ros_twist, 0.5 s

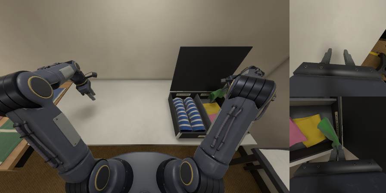R 558 -586 181, 40 -14 -91, 92 0 40, 4. L 493 357 183, 0 -14 -99, -94 -35 5, 39. Base. Head 0 49. Camera 51 0 686, 66 0 -75, 0 -100 0

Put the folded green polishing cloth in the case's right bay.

right_twist: {linear: {x: -0.018, y: 0.013, z: -0.025}, angular: {x: 0.11, y: -0.02, z: 0.06}}
right_gripper: {position: 0.002}
left_twist: {linear: {x: 0.000, y: 0.000, z: 0.000}, angular: {x: 0.00, y: 0.00, z: 0.00}}
left_gripper: {position: 0.039}
cmd_vel: {linear: {x: 0.000, y: 0.000}, angular: {z: 0.000}}
head: {pan: 0.00, tilt: 0.00}
